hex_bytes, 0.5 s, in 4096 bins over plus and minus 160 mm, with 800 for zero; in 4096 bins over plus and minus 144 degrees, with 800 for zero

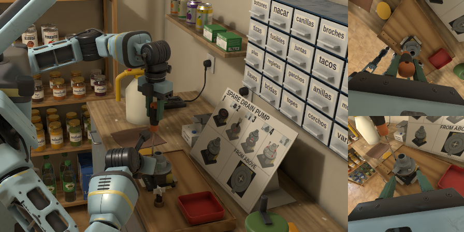R -55 721 1200, 31 53 79, 93 0 -36, 55. L -43 607 1325, 0 100 0, 77 0 -64, 33. Base. Camera 877, 1 42 91, 100 -3 0

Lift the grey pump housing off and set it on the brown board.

80080080080080080080D7C08508287FF7FFAFFFFF800800800
